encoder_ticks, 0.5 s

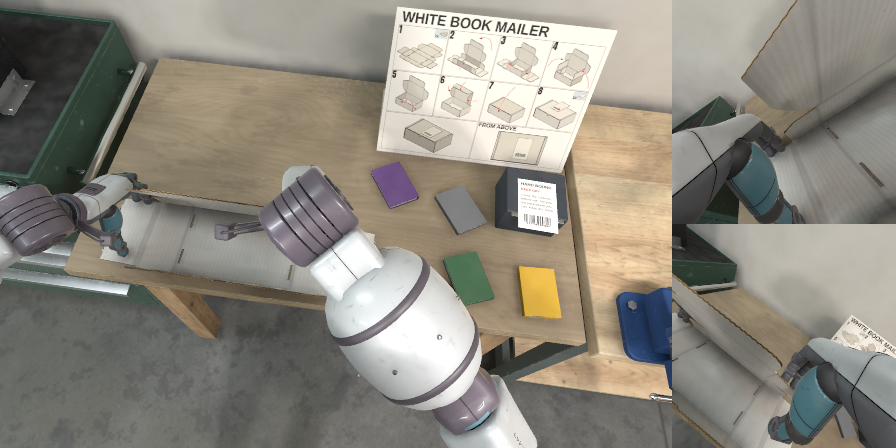R joints 48 36 -38 120 34 -96 41, 627 -133 1050, -5 -1 -100, 99 12 -5, 57, tips 22 19 153, 30 97 154, 6 97 155. L joints 42 48 -48 109 27 -69 50, 663 235 892, 1 0 -100, -100 -1 -1, 101, tips 20 4 153, 30 -116 155, 5 -118 154. Torso joints 555. Base. Camera 302 -221 1698, 46 5 -89, 15 -99 2
2599,2459,1621,3416,2433,961,2518,57,22,19,153,30,97,154,6,97,155,2529,2599,1505,3294,2359,1263,2620,101,20,4,153,30,-116,155,5,-118,154,555,0,0,2048

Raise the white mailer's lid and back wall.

2450,2519,1608,3541,2303,1054,2576,57,21,19,153,30,95,154,6,96,155,2516,2598,1502,3288,2338,1284,2627,85,21,-4,154,30,-114,155,6,-116,155,553,0,0,2048
